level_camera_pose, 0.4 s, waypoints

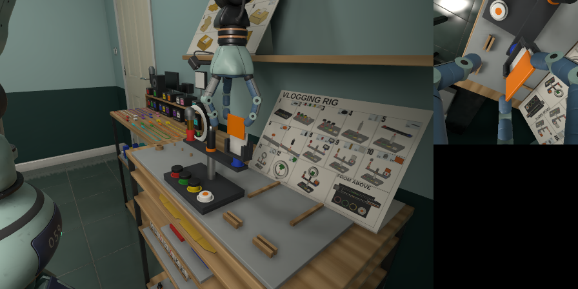R 30 128 508, -1 100 -1, 81 1 58, 65, tips 0 -40 146, 36 20 146, -36 20 147. Base. Camera 1195, 0 35 94, 100 -1 0
R508532377499600499581501558065t500500500i500500500m500500500 B500500500

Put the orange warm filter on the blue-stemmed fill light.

R508533377499600500581501558050i492499498m510499498
